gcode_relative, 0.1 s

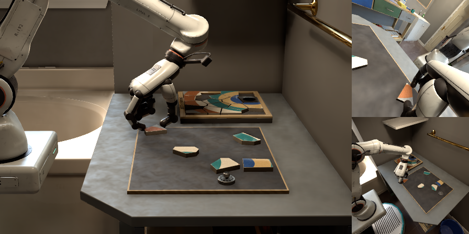R 480 26 17, 0 0 -100, -91 -41 1, 26, tips 24 33 155, 24 97 157, 9 63 92, -15 60 82, -31 58 75. Base. Camera 520 -1418 535, 2 95 -32, 100 -2 0

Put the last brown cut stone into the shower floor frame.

G91 G1 X0.0 Y0.0 Z0.0 A0.0 B0.0 C0.0 S10.8
